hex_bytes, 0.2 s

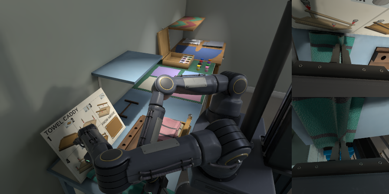R 80 753 414, 43 90 -7, 36 -10 93, 3. L -225 755 571, 6 99 12, 37 -13 92, 4. Base. Camera 794, 0 54 84, 100 0 0

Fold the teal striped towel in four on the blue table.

8267F88527F080B809FFE7F87F585A7EA804801FC1800800800
